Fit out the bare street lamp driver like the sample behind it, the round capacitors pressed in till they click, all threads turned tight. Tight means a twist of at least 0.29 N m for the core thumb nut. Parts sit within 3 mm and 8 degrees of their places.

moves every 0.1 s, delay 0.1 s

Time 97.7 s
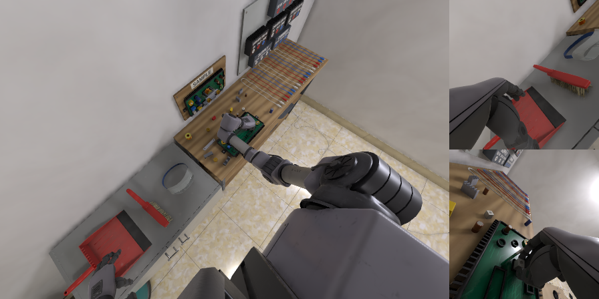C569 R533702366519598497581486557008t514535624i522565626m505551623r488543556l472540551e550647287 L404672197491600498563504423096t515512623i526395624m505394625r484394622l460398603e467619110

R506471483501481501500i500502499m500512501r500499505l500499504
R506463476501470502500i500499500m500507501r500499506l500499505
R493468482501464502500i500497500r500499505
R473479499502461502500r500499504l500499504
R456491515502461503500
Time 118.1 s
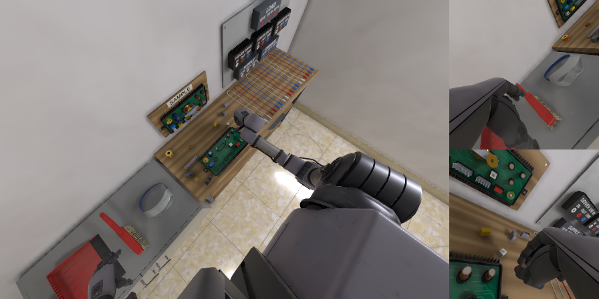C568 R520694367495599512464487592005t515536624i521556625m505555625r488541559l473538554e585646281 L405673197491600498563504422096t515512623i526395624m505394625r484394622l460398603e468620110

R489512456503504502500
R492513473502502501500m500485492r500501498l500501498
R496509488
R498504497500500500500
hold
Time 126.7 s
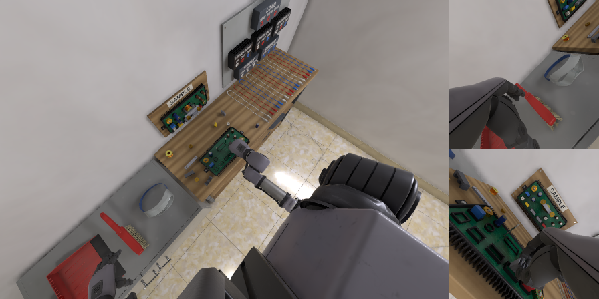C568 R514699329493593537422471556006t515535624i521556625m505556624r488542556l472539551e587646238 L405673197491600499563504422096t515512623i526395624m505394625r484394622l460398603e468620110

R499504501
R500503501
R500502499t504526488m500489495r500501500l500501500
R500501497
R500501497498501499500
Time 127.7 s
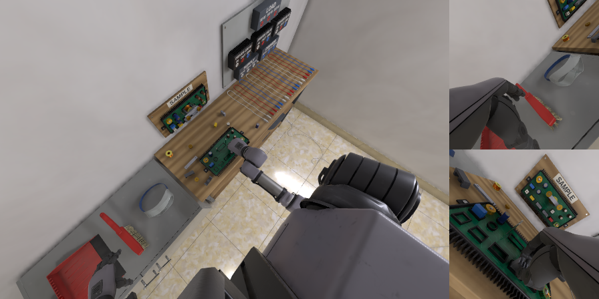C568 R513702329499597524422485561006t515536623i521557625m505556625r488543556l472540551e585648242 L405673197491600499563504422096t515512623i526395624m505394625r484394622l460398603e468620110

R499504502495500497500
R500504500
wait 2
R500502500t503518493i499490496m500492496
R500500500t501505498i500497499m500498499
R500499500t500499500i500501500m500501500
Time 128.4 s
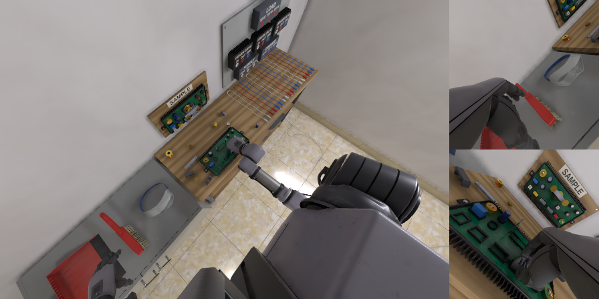C568 R513703329503598518422491561006t515535623i521557625m505556625r488543556l472540551e583649246 L405673197491600499563504422096t515512623i526395624m505394625r484394622l460398603e468620110

hold
R500499500i500501500m500501500
R500497500t500500499i500501500m500501500
R500493500t500498500i500503500m500503500
R500489500t500496500i500504500m500504500
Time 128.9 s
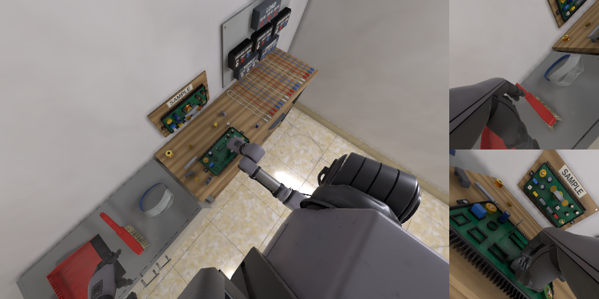C568 R513702329503598518422491561011t515533623i521559625m505558625r488543556l472540551e583649246 L405673197491600499563504422096t515512623i526395624m505394625r484394622l460398603e468620110

R500485500t500497500
R500484500t500499501i500503500m500503500r500498504l500499504
R500489500m500502500r500497506l501498505
Rr500497507l501498506
Rr500499506l500499504
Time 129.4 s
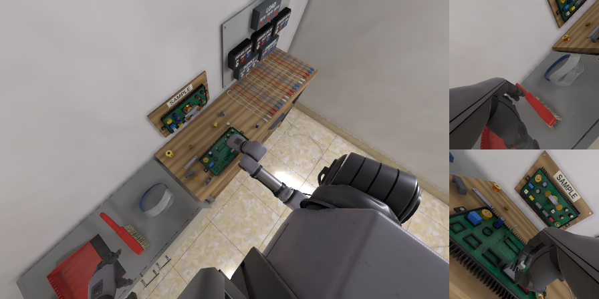C568 R513696329503598518422491561018t515530624i522563625m505563625r488541559l473539554e584649246 L405673197491600499563504422096t515512623i526395624m505394625r484394622l460398603e468620110

Rr500500504l500499503
R500500502500501500500t500498500i500502500m500502500l500500502
R502498513499509501500t500497500i500503500m500503500r500500501
R503495526497518502500r500500501l500500501
R503492541495528503500
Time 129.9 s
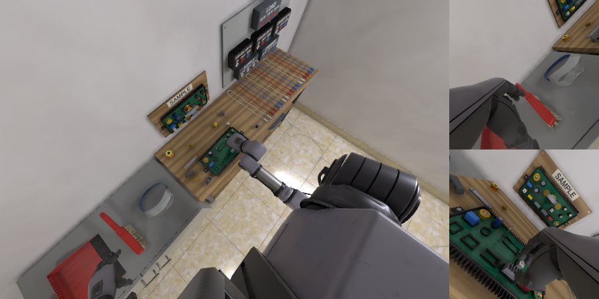C568 R513695331503599517425491565021t515529624i522565625m505565625r489540565l473538559e583649247 L405673197491600498563504422096t515512623i526395624m505394625r484394622l460398603e468620110

R501492552494536505500
R497494557495540506500
R492498556496540506500
R489500556497541507500
R488501556498541508500
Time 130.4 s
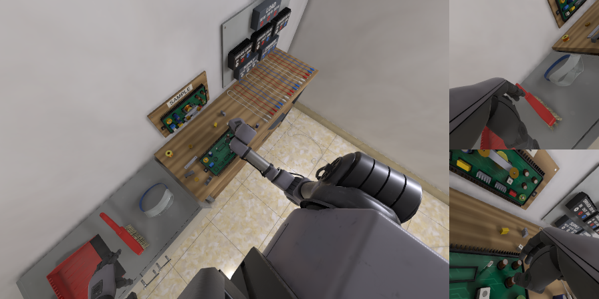C568 R513693356501600505477495597024t515527624i522567625m505566625r489540566l473538559e572652268 L405673197491600499563504422096t515512623i526395624m505394625r484394622l460398603e468620110

R486504554499540508500
R483507551500539507500
R481509549502538507500
R481510547503537507500
R486509533502526505500
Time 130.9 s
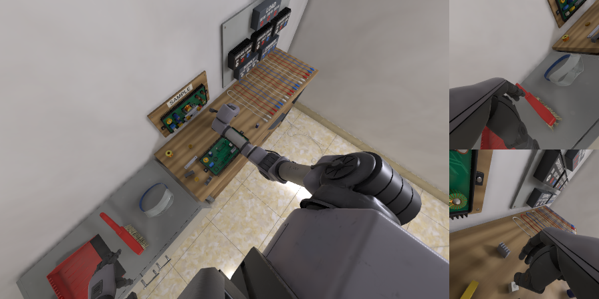C568 R504695384490599507547499588024t515527624i522567625m505566625r489540566l473538559e545645292 L405673197491600499563505423096t515512623i526395624m505394625r484394622l460398603e468620110

R491508518501514502500
R496507506501506501500
hold
hold
hold
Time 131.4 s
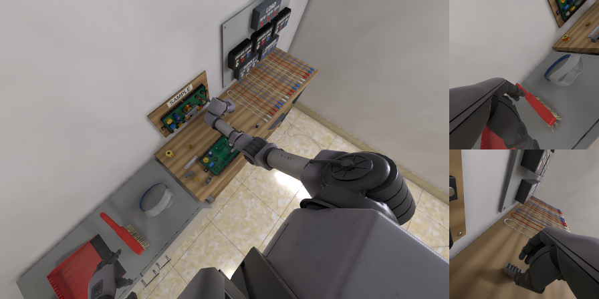C568 R500699394487598512569500572024t515527624i522567625m505566625r489540566l473538559e532636302 L405673197491600499563504422096t515512623i526395624m505394625r484394622l460398603e468620110

R497509502t500502500i500498500m500499500
R495517505t500506500i500495500m500495500
R494516505
R496511504t500505500i500495500m500495500
R498506502t500504500i499495500m500495500
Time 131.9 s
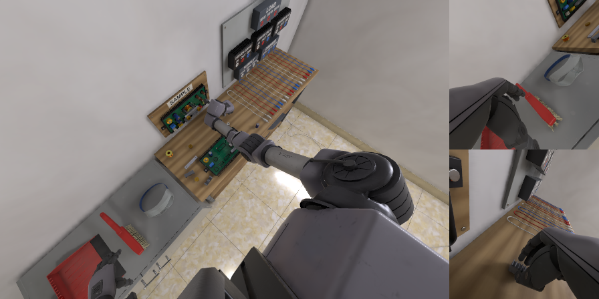C568 R498704395487598512569500573016t515531624i522563625m505563625r489540566l473538559e528633304 L405673197491600499563504422096t515512623i526395624m505394625r484394622l460398603e468620110

R500503500t500504500i500495500m500495500
Rt500504500i499494500m500495500
Rt501504499i500497499m500498499
Rt502515495i499493497m500494497r500500498l500500498
Rt503526489i499488495m500490494r500500497
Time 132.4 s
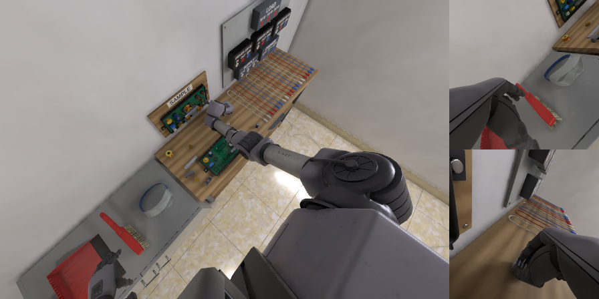C568 R498705396487598512569500573009t515534625i521558626m505558626r489540566l473538559e527631305 L405673197491600499563504422096t515512623i526395624m505394625r484394622l460398603e468620110

Rt503528487i499486494m500488493l500500497
R500499500i499485494m500487494r500500497
R501494498500498499500r500500497l500500498
R503488493500496499500t503526489m500487494l500500498
R504480484501490499500r500500497l500500498
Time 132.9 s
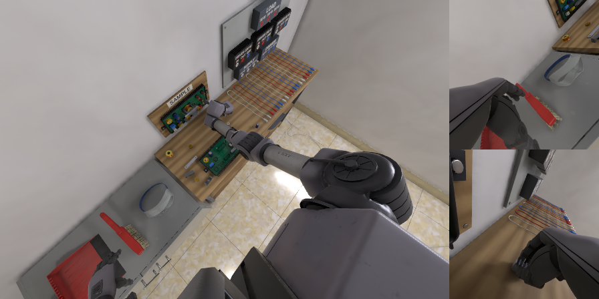C568 R498705396487598512568500573006t515537624i521558625m505558625r489540562l473538556e528632305 L405673197491600499563504422096t515512623i526395624m505394625r484394622l460398603e468620110

R504474475501483498500
R503470466502477497500r500501497l500501498
R503464460503471497500
R504465454504468497500
R505471451504467497500r500501498l500501498
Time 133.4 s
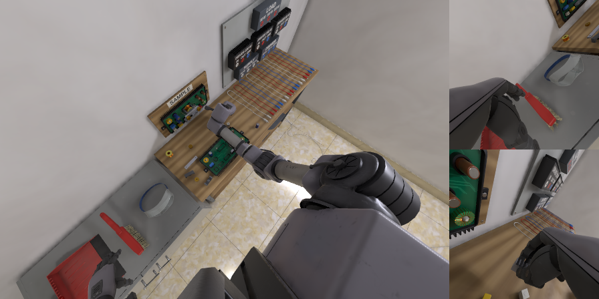C568 R500691382487599511541495591006t515537624i521558625m505558625r488541558l473538553e545647288 L405673197491600499563504422096t515512623i526395624m505394625r484394622l460398603e468620110

R505482447504467497500
R504492443504467498500
R504500440505467499500
R505503440505467500500
R505510442504467501500
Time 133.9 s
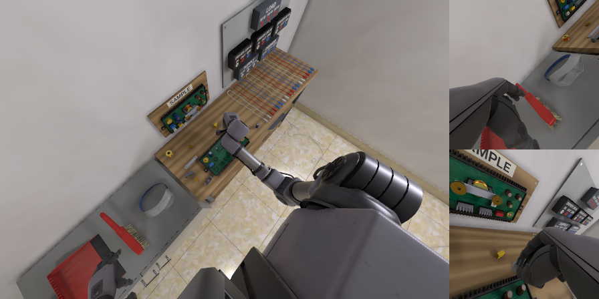C568 R502682354486598512484486598006t515537624i521558625m505558625r488542556l472539551e566653264 L405673197491600498563504422096t515512623i526395624m505394625r484394622l460398603e468620110

R504520447504468501500
R504528450504468502500
R504532451504468503500
R504529461503474503500
R503524475502483502500
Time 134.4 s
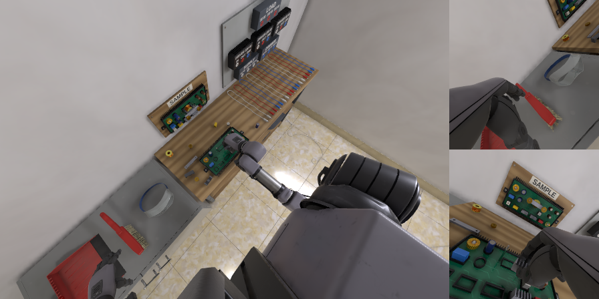C568 R504692326478597509434478572006t515537624i521558625m505558625r488542556l472539551e584648243 L405673197491600498563504422096t515512623i526395624m505394625r484394622l460398603e468620110

R501515488501491501500
R500507496
hold
hold
hold
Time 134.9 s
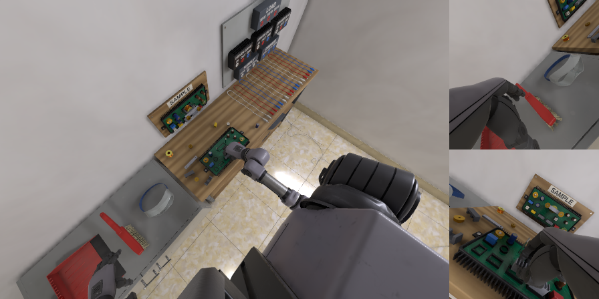C568 R505699319475597508423475559006t515537624i521558625m505558625r488542556l472539551e589646241 L405673197491600499563504422096t515512623i526395624m505394625r484394622l460398603e468620110

R500502500499501501500
R500504500498501501500
R500505499
R499504500
R500503498
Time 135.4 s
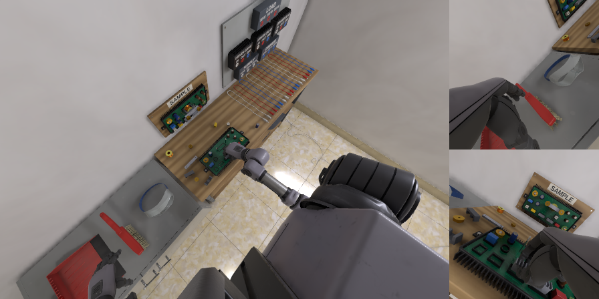C568 R505700319474596506424476560006t515537624i521558625m505558625r488542556l472539551e589646242 L405673197491600499563504422096t515512623i526395624m505394625r484394622l460398603e468620110

R500501496
R500501497497501498500
R499501501494501496500
R498503503490500494500
R498504504489500494500
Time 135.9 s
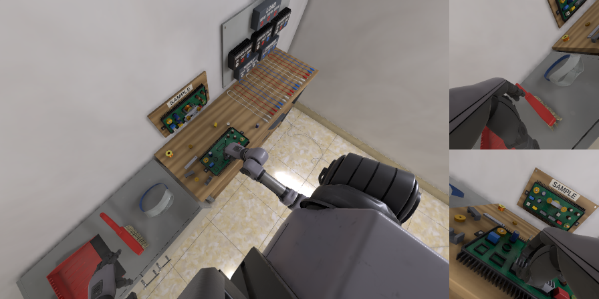C568 R505701318478597501424482562006t515537624i521558625m505558625r488542556l472539551e587647242 L405673197491600499563504422096t515512623i526395624m505394625r484394622l460398603e468620110

R498506505490500495500
R498507503493500496500
R499505502
hold
hold
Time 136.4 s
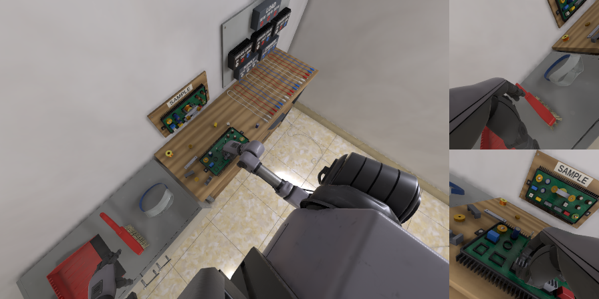C568 R504703319484598489423495564006t515536624i521557625m505557625r488542556l472539551e584649250 L405673197491600499563504422096t515512623i526395624m505394625r484394622l460398603e468620110

R500502500t502514495i499492497m500494497
R500500500t499500500i500499500m500499500
R500499500t500499500i500501500m500501500
hold
R500499500t500500499i500501500m500501500
R500497500i500501500m500501500
R500490501501499500500t500496500i500505500m500505500
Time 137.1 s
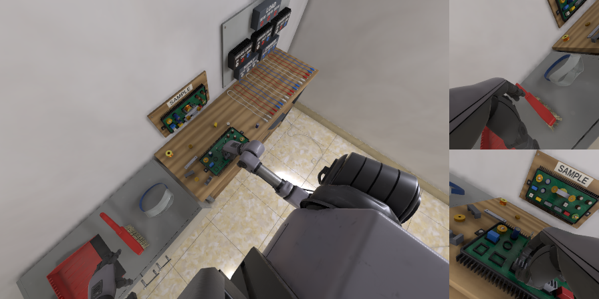C568 R504702319485598489423495564011t515534624i522559626m505559625r488542556l472539551e584649250 L405673197491600499563504422096t515512623i526395624m505394625r484394622l460398603e468620110

R500481502501497499500t500491500i501508500m500509500r500499505l500499504
R500468509503493497500i501508500r500498506l500498505
R500461519506490496500t500495500r500498507l500499506
R501471536507487496500r500499506l500499504
R502487552507486496500l500500503
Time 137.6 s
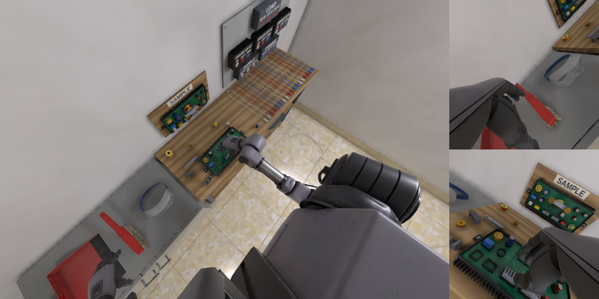C568 R504690323489599492418495556028t515525624i522568626m505568625r489540562l473538556e586649256 L405673197491600499563504422096t515512623i526395624m505394625r484394622l460398603e468620110

R503497562508486496500
R503499564509487496500
R503504562509487497500l500500501
R503509560509486497500
R503519558509486498500
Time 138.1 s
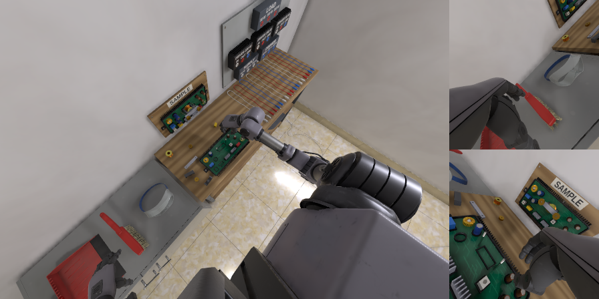C568 R506688354496600505406495533028t515525624i522568626m505568625r489540566l473538559e588643288 L405673197491600499563504422096t515512623i526395624m505394625r484394622l460398603e468620110

R503526551508488498500
R502525535506491499500
R501521520505494499500
R500512507
hold
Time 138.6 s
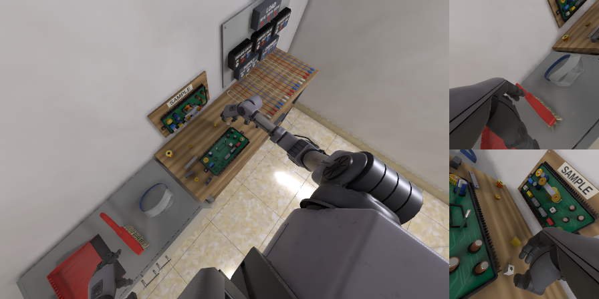C568 R507698377497599516401495514028t515525624i522568626m505568625r489540566l473538560e577640302 L405673198491600499563505422096t515512623i526395624m505394625r484394622l460398603e468620110

hold
hold
R499509499500499500500t500503500i500496500m500497500
R499517498500498500500t500504500i499494500m500495500
R499518498m500495500
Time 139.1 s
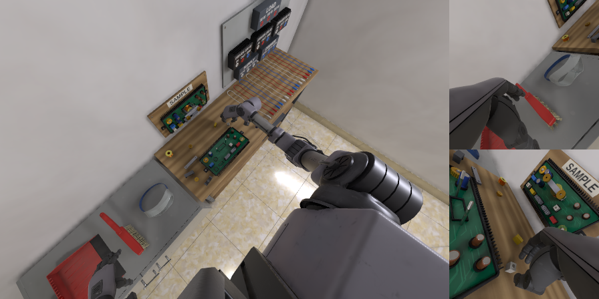C568 R507702377497598517401495512025t515526624i522567626m505567625r489540566l473538560e576640301 L405673197491600499563504422096t515512623i526395624m505394625r484394622l460398603e468620110

R499513499t500504501i499494500m500495500
R500507500i499494500m500495500
Rt500504500i499494500m500495500
Rt500506500m500495500
Rt501507498i500496499m500498499
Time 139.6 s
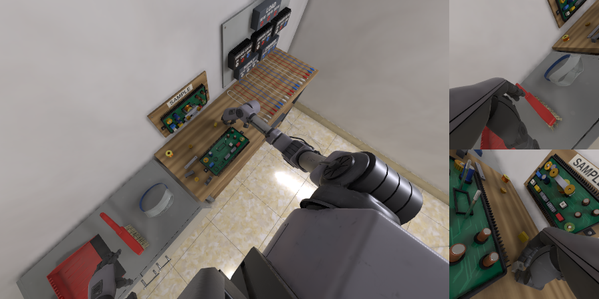C568 R507706377497598517401495512013t515531625i521559626m505559625r489540566l473538560e573641301 L405673197491600499563504422096t515512623i526395624m505394625r484394622l460398603e468620110

Rt502517495i499491497m500495497r500501498l500500498
Rt503525490i499486494m500491495r500500497
Ri499484493l500500497
R500499499t504523491i499482493m500494497r500500497
R500494499t506523491i498478491m500495498r500500497l500500498
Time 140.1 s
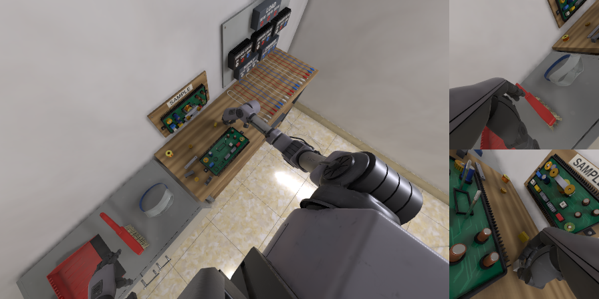C568 R507706377497598517401495512004t513537623i522561626m505551622r489540563l473538557e573641301 L405673197491600499563504422096t515512623i526395624m505394625r484394622l460398603e468620110

R499487496500498501500l500500498
R497476484501494502500t506522491i498479492m500496499r500500497l500500498
R494468471501491503500t505519493i499482494m500499500l500500498
R492464461501489504500t505516494i499484494m500501500r500501497l500501498
R491463457501487505500t504513496i499485495m500502501l500501498
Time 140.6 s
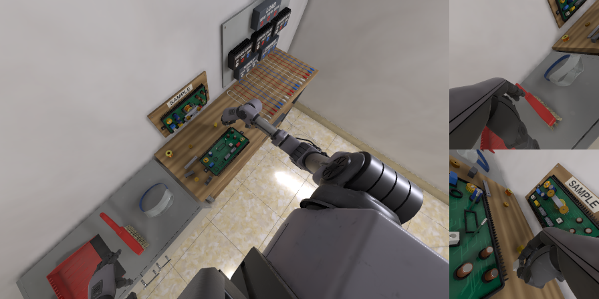C568 R505695368492598518400492503003t514537624i522561627m505550622r489540559l473538554e580641299 L405673197491600499563504422096t515512623i526395624m505394625r484394622l460398603e468620110

R490468453501486506500t504510497i499487496m500503501r500501498l500501498
R490477451501487506500t503508498r500501499l500501498
R488488446500487506500t503507498i499488496m500502501r500501499
R487497444500486505500t503507498r500502499l500501499
R486502442500486505500t503507498l500501499
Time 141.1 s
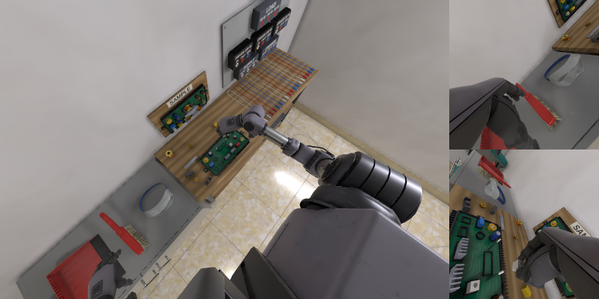C568 R499683343479596517404483479007t515535624i522560627m505553623r488542556l472539551e593640291 L405673197491600499563504422096t515512623i526395624m505394625r484394622l460398603e468620110

R487506443499486506500
R488515447499486506500t502510497i499488496
R489524451499487505500t502512497m500499500
R489530453499487505500t502512496i499488496m500499499
R490531456499488505500
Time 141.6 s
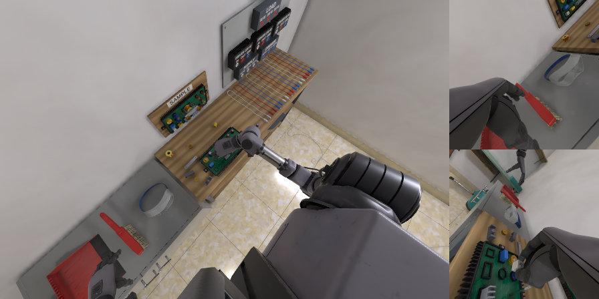C568 R492690314467594511414474457007t515534625i521559626m505553623r488543555l472540551e589647271 L405673197491600498563504422096t515512623i526395624m505394625r484394622l460398603e468620110

R494526468499491503500i499489496
R497518482499495502500i499487495
R499509494t503515496i499486495m500499500
Rt503517494i499485494m500498499
Rt503519494i499484494m500497499
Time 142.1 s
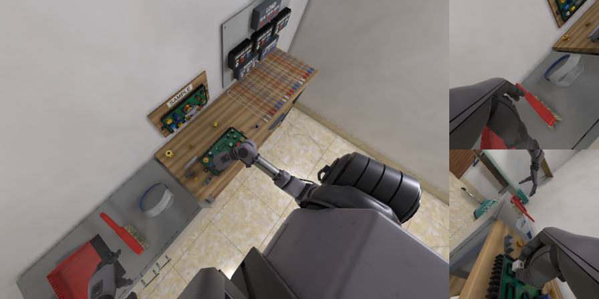C568 R490700302461592506420470447006t515534624i521559626m505552622r488543555l472540551e583650260 L405673197491600499563504422096t515512623i526395624m505394625r484394622l460398603e468620110

Rt503517494i499486495m500498499
Rt503515495m500499500
Rt504514495i499487495m500501500
R499501500499499499500t503512497i499487496
R499503500498498497500t503511497i499488496m500502501
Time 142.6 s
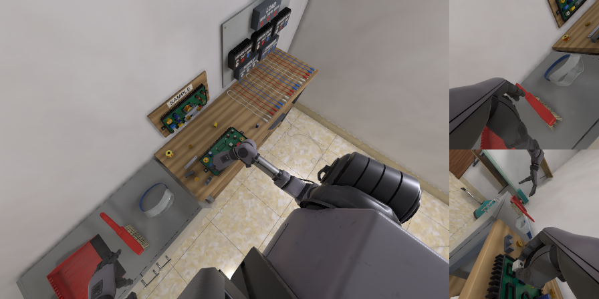C568 R490700302461592505420470448005t515535624i522560626m505551622r488543555l472540551e583650260 L405673197491600499563504422096t515512623i526395624m505394625r484394622l460398603e468620110

R499504501498498497500t503510497
R499504500
R501503500500500499500t503509497m500501500
R503502500t502508497i499489496m500501500
R503501500500500498500
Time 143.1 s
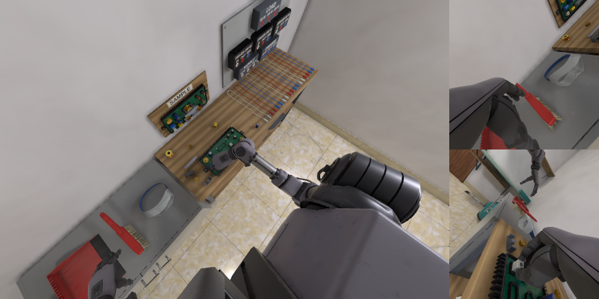C568 R490702302465593503421471446007t515534624i522559626m505552623r488543555l472540551e581651261 L405673197491600499563504422096t515512623i526395624m505394625r484394622l460398603e468620110

R501501500500500495500t502512497i499487495m500499500
R498502500501500492500t503518495i499484494m500497499
R497503500501500489500t504522492i498481492m500494497
R497505500501500489500t504520493i498482493m500496498
R496506500500500492500t504516494i499484494m500499499
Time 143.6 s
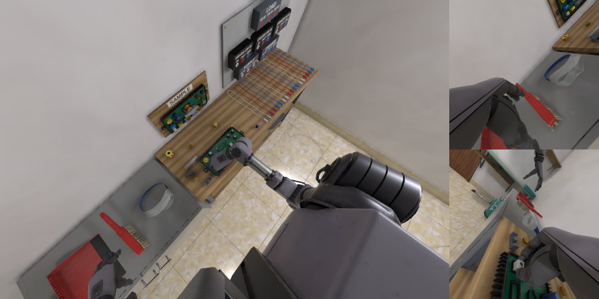C568 R490703302476597504418482446004t514536624i522560626m505549621r488543555l472540551e575652259 L405673197491600498563504422096t515512623i526395624m505394625r484394622l460398603e468620110

R498506499500500495500t504513496i499486495m500503501
Rt504511497m500503502
R500504499t504510497i499487495
Ri499486495
Rt503510497
R500503499t502505499i499493498
R500501500t500501500i500500501
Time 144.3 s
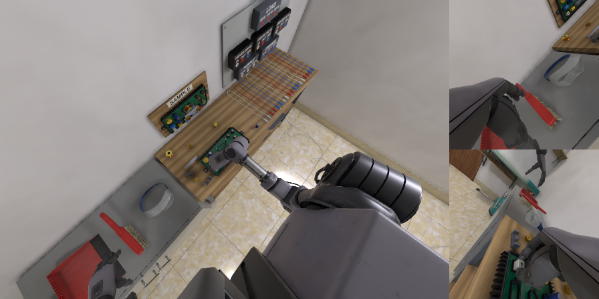C568 R489704302482598504417487446006t514535624i522560626m505552623r488543555l472540551e570653257 L405673197491600499563504422096t515512623i526395624m505394625r484394622l460398603e468620110

R500499500t500499500i500501500
Rm500501500
R500499500t500499500i500500499m500502500
Rt500499500i500501500
R502495501500502500500t501495499i500505499m500506500
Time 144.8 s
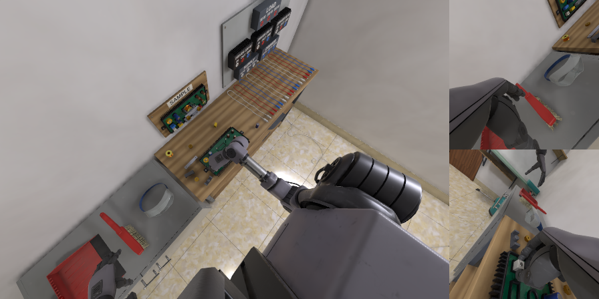C568 R489703302482598504417487446010t514533624i522562626m505553623r488543555l472540551e570652257 L405673197491600499563504422096t515512623i526395624m505394625r484394622l460398603e468620110

R504488502500505499500t501493500i501507499m500510501r500498504l500499504
R512482506500514497500t501495500i500504499m500510502r500499505l501497505
R523476513500529495500i500501500r500499505l501498506
R530475516499537493500m500503501r500499506l500499505
R528478515498535494500t500501500m500502500l500500504
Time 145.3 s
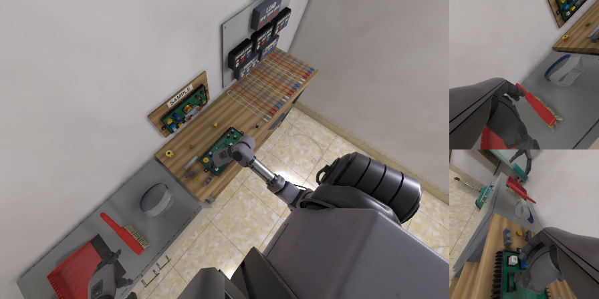C568 R496695306489599508404492473024t515527624i522567626m505564625r488542561l473537556e576651254 L405673197491600499563504422096t515512623i526395624m505394625r484394622l460398603e468620110

R518485511499524496500r500499504
R508493506500512498500m500501500r500499502
R502498502
hold
Rr500500501
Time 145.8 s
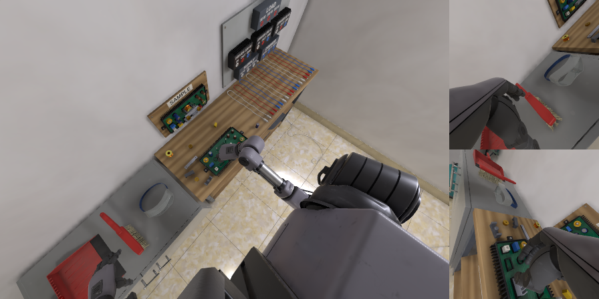C568 R503690310497600508400497502023t515528624i522566626m505566625r489540566l473538559e582650249 L405673197491600499563504422096t515512623i526395624m505394625r484394622l460398603e468620110

B501503500
B502512500
B504525500
B507538500
B510549500
